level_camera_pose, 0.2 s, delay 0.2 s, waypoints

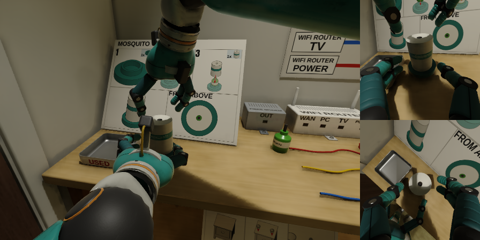R -43 129 360, -26 87 41, 84 -1 54, 68, tips 0 -43 146, 12 42 147, -12 42 147. L -52 205 318, 3 26 97, 99 14 -6, 72, tips 0 45 146, 12 -44 147, -12 -44 147. Head 20 24. Camera 258, 0 41 91, 100 0 0
R489532340474587541584499554068t500500500i500500500m500500500 L487551329503526597599514494072t500500500i500500500m500500500 E500500

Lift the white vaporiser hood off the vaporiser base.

R488541341472587540582500557049t500510500i500490500m500490500 L488555338499526597599514497062t500495499i500505500m500504500
